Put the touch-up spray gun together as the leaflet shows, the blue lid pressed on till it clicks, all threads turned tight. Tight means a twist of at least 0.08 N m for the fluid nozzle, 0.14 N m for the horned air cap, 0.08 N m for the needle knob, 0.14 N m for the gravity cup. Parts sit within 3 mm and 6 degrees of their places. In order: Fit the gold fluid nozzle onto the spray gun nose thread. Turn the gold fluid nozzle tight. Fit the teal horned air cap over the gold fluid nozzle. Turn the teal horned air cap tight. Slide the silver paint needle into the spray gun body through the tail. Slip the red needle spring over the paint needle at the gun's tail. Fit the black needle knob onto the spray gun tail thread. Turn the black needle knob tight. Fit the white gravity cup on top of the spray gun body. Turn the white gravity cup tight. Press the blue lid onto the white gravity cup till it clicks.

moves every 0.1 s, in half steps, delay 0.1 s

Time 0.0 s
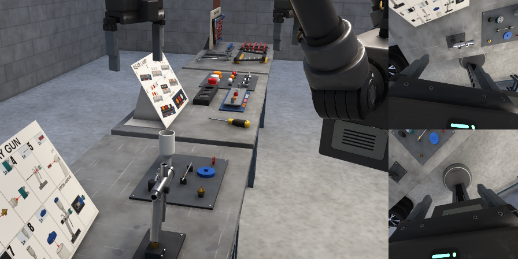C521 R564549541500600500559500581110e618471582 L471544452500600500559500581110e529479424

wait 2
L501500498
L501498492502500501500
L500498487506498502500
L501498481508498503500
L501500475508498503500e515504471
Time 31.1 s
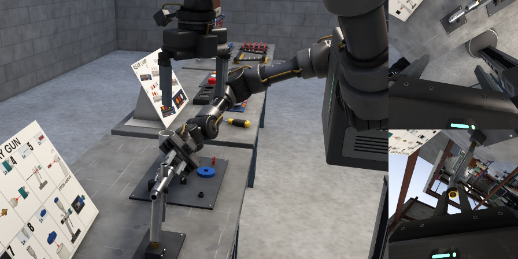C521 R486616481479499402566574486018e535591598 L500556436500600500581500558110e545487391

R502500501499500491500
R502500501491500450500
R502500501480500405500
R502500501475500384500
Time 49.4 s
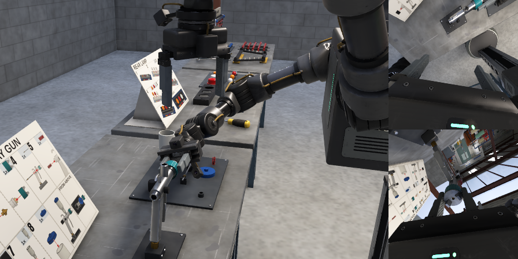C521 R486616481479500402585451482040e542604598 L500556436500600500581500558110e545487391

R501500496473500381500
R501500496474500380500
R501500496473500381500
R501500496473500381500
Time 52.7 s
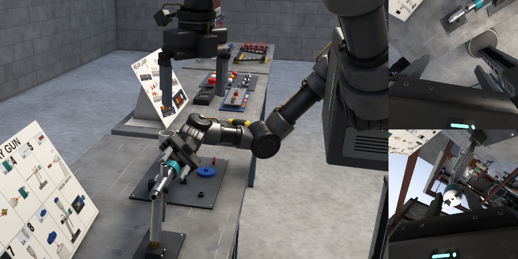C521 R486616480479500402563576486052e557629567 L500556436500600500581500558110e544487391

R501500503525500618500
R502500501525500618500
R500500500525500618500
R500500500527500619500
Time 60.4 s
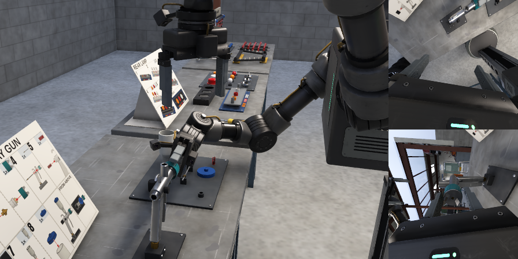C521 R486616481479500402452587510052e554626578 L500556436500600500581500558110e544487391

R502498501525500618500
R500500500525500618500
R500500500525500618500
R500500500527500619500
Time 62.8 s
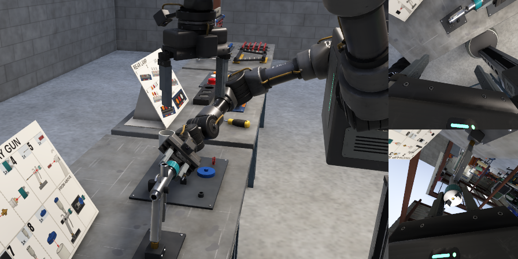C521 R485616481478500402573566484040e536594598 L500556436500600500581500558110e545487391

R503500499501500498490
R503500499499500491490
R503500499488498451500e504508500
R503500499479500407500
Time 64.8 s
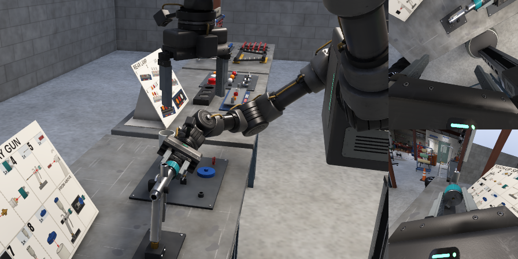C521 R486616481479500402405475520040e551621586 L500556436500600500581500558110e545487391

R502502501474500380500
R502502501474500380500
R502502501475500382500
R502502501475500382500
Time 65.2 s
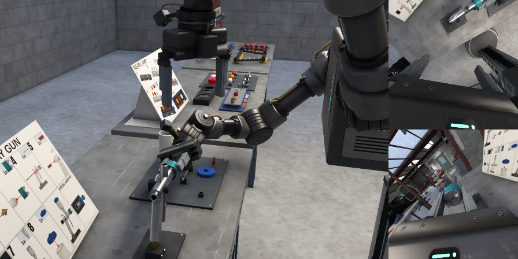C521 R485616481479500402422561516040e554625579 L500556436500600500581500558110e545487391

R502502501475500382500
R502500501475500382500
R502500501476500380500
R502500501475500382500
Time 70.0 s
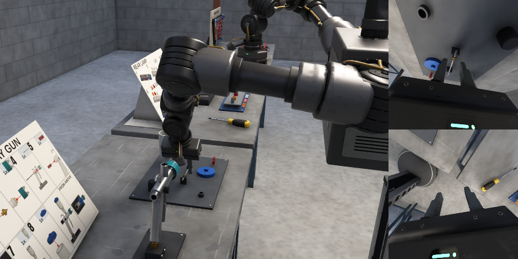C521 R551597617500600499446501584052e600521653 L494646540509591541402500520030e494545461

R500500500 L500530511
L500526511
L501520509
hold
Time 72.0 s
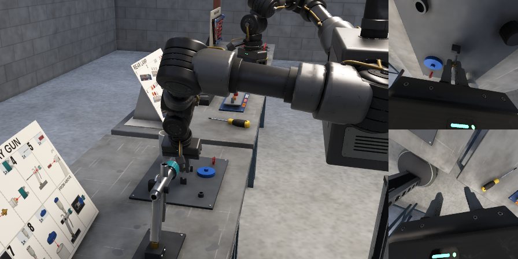C521 R551597617500600499446501584052e600521653 L494643541508591541402500521009e494543460

L506428426500502504500e502428426
L507424411500502504500e507424411
L508424405500500504500e513430400
L508424403500500504500e521436397
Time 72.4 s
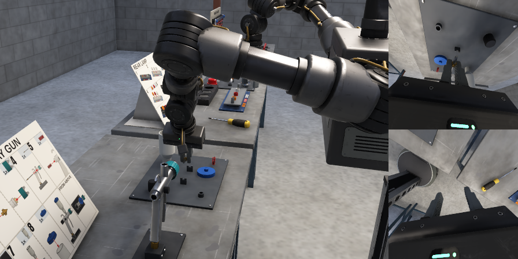C521 R551597617500600499446501584052e600521653 L495627523505591542402495521009e496529442

L509424401500500504500e526446388
L508424403500500504500e530464383
L508424403500500504500e539466382
L506426402500500504500e552460389
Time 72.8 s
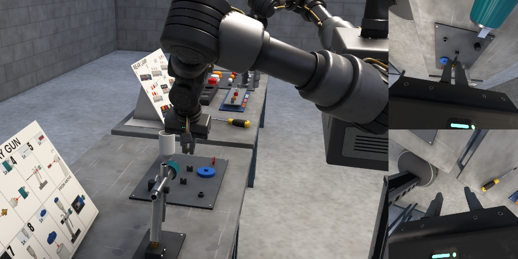C521 R551597617500600499446501584052e600521653 L497610502501590543403491521009e502519417

L506428402500500504500e561462393
L506434404500500504500e563478393
L504446401500500504500e561506393
L502460396e563522393
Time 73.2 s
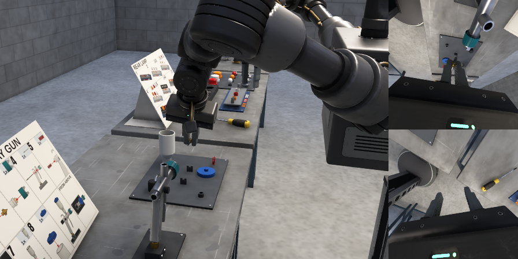C521 R551597617500600499446501584052e600521653 L498596481497590544403487521009e516515393

L497476392500500504500
L495488394500500504500
L493504391500500504500e562558412
L490516388498500506500e561572416
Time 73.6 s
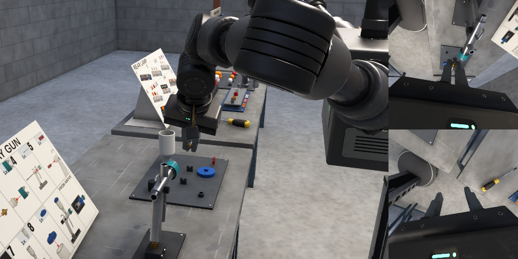C521 R551596617500600499446501584052e600521653 L498593462495589545403484521009e526520376

L487530384498500506500e561580427
L485538386500500504500e562582437
L479544390500500504500
L471548400499500504500
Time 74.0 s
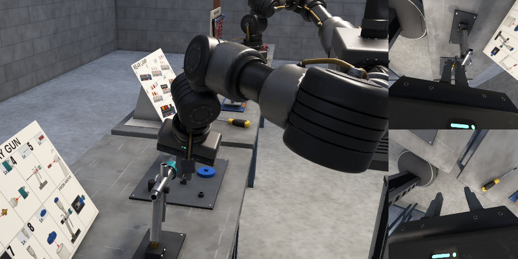C521 R551596617500600499446501584052e600521653 L494600435491588546404479521009e543541357

L452554422499500504500
L432560447500500506500
L422562469
L421556483498498506500
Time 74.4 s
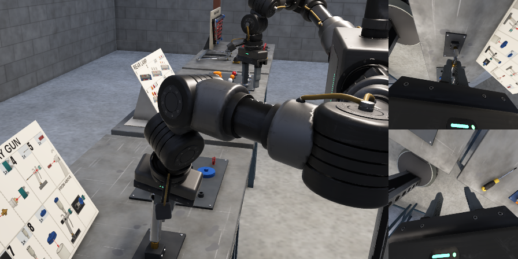C521 R551597617500600499446501584052e600521653 L482612423488588546405476521009e542545357

L439540492
L463526495
L484512498501500503500
hold
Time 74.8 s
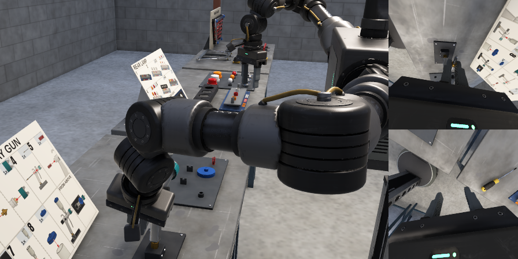C521 R551597617500600499446501584052e600521653 L473618422486588546406474521009e537545360

hold
hold
L500500504
L500500511
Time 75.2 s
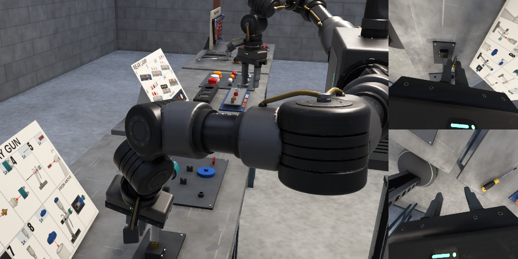C521 R551597617500600499446501584052e600521653 L473618422486588546406474520009e537545360

L502500518
L504498523
L505498527
L506500530
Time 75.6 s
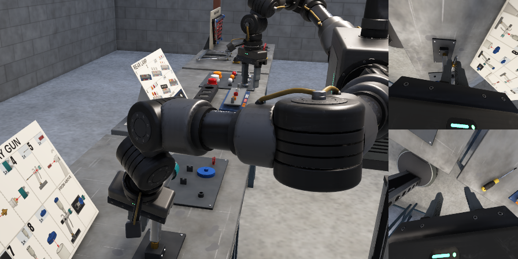C521 R551597617500600499446501584052e600521653 L473618426486588546406474520009e536545361

L507500533
L508500535
L509500540
L509500540
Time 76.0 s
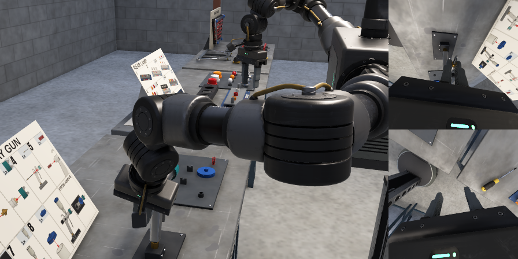C521 R551597617500600499446501584052e600521653 L475618434486588546406474520009e532544363

L510498538
L508498537
L508500537
L508500535
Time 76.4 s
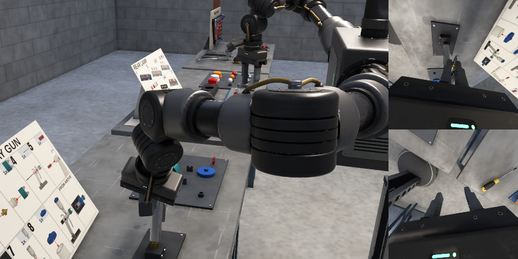C521 R551597617500600499446501584052e600521653 L477618442486588546406474520009e529543366

L505500525
L503498516
hold
L502500501
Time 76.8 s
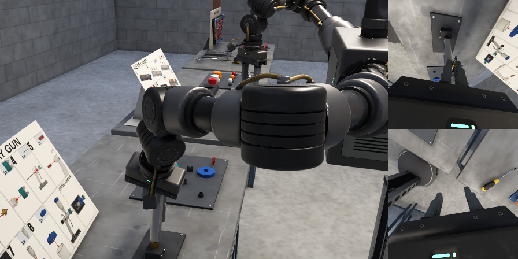C521 R551597617500600499446501584052e600521653 L478618446486588546406474521009e527542368

hold
hold
L500500500500500500515
hold
hold
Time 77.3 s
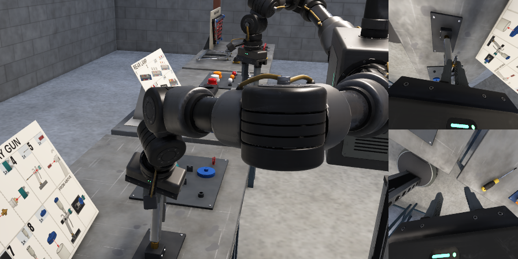C521 R551597617500600499446501584052e600521653 L478618446486588546406474520014e527542368

hold
L499500497
L497500486
L493502472
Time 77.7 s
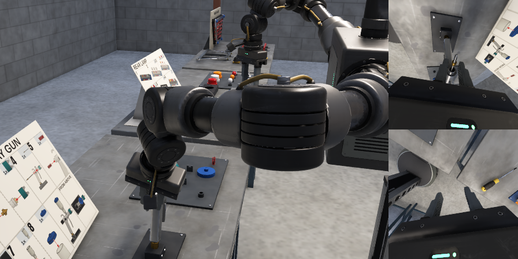C521 R551597617500600499446501584052e600521653 L478618446486588546406474520024e527542368

L489504455
L486506446
L488506451
L493502467
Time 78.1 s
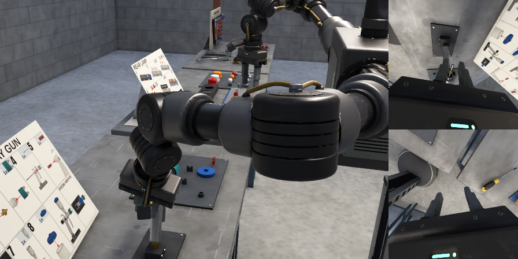C521 R551597617500600499446501584052e600521653 L475619437486588546406474520024e530544365

L497500486
L499500497
hold
L500500500500500500476
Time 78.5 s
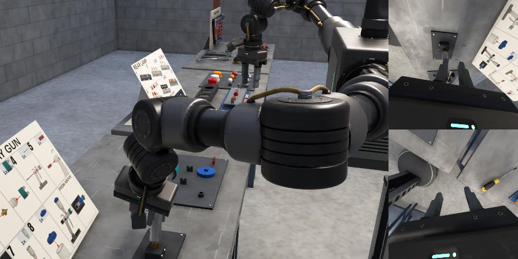C521 R551597617500600499446501584052e600521653 L474619433486588546406474520024e532545363

hold
hold
hold
hold
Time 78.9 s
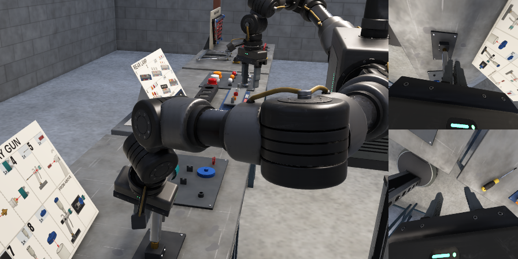C521 R551597617500600499446501584052e600521653 L474619433486588546406474520000e532545363

hold
L501500503
L502500507
L503500514
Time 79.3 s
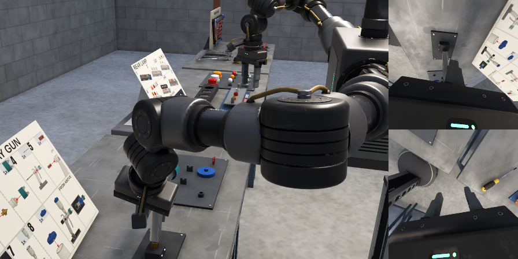C521 R551597617500600499446501584052e600521653 L474619434486588546406474520000e532545363

L505498521
L507498526
L507498528
L507498528e487488512
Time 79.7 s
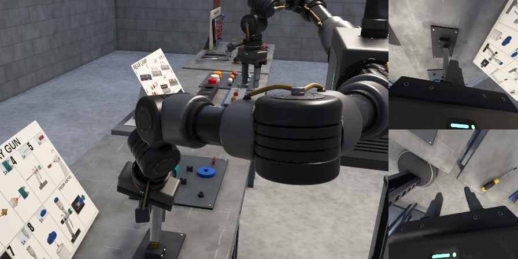C521 R551597617500600499446501584052e600521653 L476619439486588546406474520000e530544365

L505498525
L504498523
L505500521
L505500517
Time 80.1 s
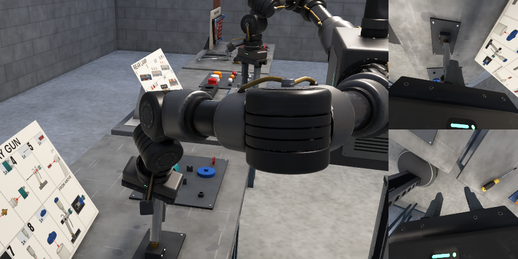C521 R551597617500600499446501584052e600521653 L477619444486588546406474520000e527543367

L502498511
L502498507
L502500505
hold
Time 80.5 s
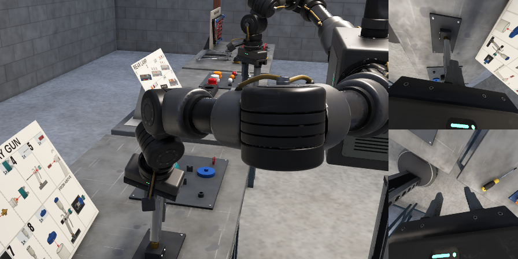C521 R551597617500600499446501584052e600521653 L477619446486588546406474520000e527542368

hold
L501498503
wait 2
L499488491
L497470480500500500530
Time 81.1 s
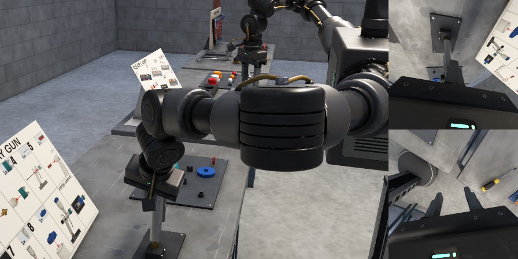C521 R551597617500600499446501584052e600521653 L477618445486588546406474520000e527542368

L501440479499500497500
L509414486
L516394497500500496500
L521390508500500494500e513448505
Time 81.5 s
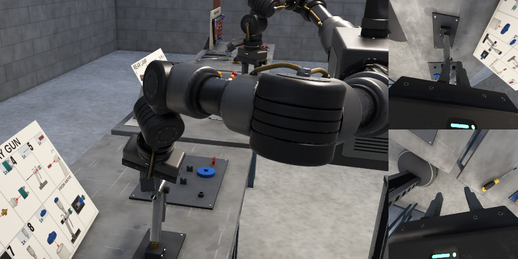C521 R551597617500600499446501584052e600521653 L478601442487588546405476520029e531537366

L523406524498500493500e501448513
L526430539498500495500
L529464560498500495500
L529494577498500493500
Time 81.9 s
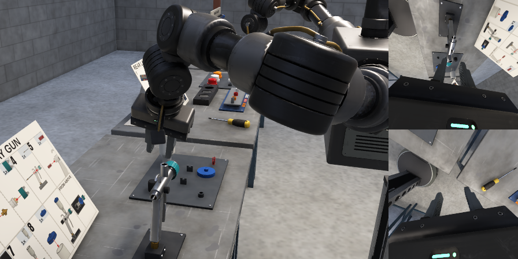C521 R551597617500600499446501584052e600521653 L484586450490589545404479520030e529528370

L530520592
L532538604500500496500e445484561
L533546608500500494500e439488571
L533550612500500494500e435492585
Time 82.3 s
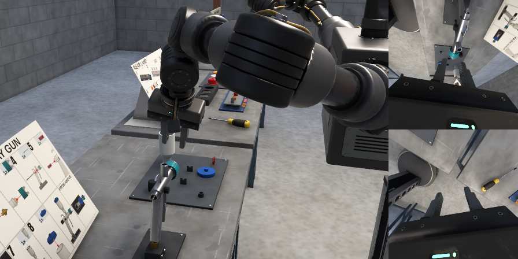C521 R551597617500600499446501584052e600521653 L490592468494590544404483521030e521525379

L531552612500502496500e432498597
L532552610500500496500e435506602
L530552609500500494500e440514606
L530552609e446520612
